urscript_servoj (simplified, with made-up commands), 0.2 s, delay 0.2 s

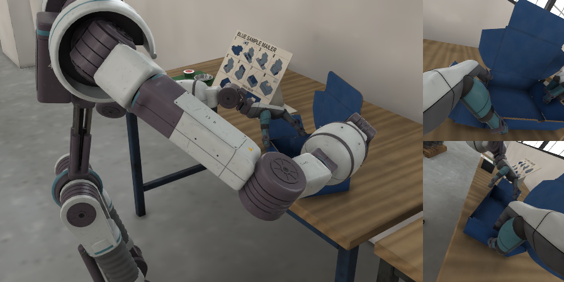R joints 58 42 -61 86 93 -63 -58, 655 -142 862, 0 3 -100, 5 100 3, 1, tips 22 44 152, 24 75 154, 9 55 79. L joints 17 34 -23 106 44 -38 49, 644 113 879, 15 -75 -65, -99 -15 -5, 119, tips 21 17 150, 31 -131 153, 5 -134 153. Torso joints 556. Base. Camera -107 -1374 1741, 27 84 -47, 95 -31 -2
right: servoj([1.0055, 0.7323, -1.0719, 1.5079, 1.6171, -1.0976, -1.0200])
right: rq_move(253)
right: set_thumb([0.022, 0.044, 0.152])
right: set_index([0.024, 0.075, 0.154])
right: set_middle([0.009, 0.055, 0.079])
left: servoj([0.2966, 0.5925, -0.4055, 1.8578, 0.7735, -0.6568, 0.8560])
left: rq_move(0)
left: set_thumb([0.021, 0.017, 0.150])
left: set_index([0.031, -0.131, 0.153])
left: set_middle([0.005, -0.134, 0.153])
set_torso([0.556])
set_base([0.000, 0.000, 0.0000])

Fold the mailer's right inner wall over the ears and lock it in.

right: servoj([0.8830, 0.7371, -0.9353, 1.4235, 1.9012, -1.0603, -1.3144])
right: rq_move(255)
right: set_thumb([0.024, 0.065, 0.144])
right: set_index([0.028, 0.051, 0.144])
left: servoj([0.3003, 0.5936, -0.4102, 1.8487, 0.7913, -0.6583, 0.8544])
left: set_index([0.015, -0.144, 0.144])
left: set_middle([0.016, -0.121, 0.155])
set_base([0.000, 0.000, 0.0004])
